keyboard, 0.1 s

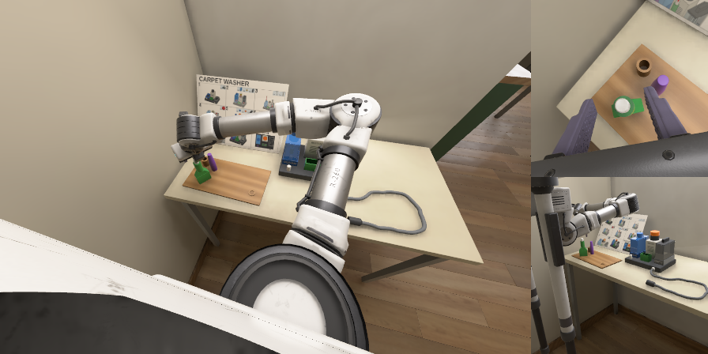R -260 460 449, -36 82 45, 79 1 61, 55. Base. Camera 1380, 0 80 60, 100 0 0

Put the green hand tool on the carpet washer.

> f16
